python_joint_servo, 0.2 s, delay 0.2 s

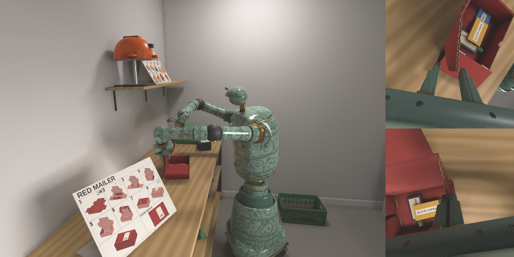R joints 128 19 -110 91 -115 88 48, 599 -79 191, 38 -5 -92, -6 -100 4, 3. L joints 115 29 -109 51 -75 98 -89, 649 201 169, -6 -49 -87, -96 -21 19, 34. Torso joints 229. Base. Camera 579 1560 668, -7 -97 -23, -100 8 -3
right.servo_j([2.228, 0.332, -1.912, 1.593, -2.005, 1.542, 0.839])
right.gripper.move(0.003)
left.servo_j([2.008, 0.512, -1.898, 0.883, -1.303, 1.713, -1.552])
left.gripper.move(0.034)
torso.move(0.229)
base.move(0.000, 0.000, 0.000)

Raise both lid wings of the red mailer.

right.servo_j([2.228, 0.312, -1.926, 1.570, -1.994, 1.560, 0.806])
right.gripper.move(0.000)
left.servo_j([1.954, 0.864, -1.775, 1.275, -1.169, 1.398, -1.043])
left.gripper.move(0.056)
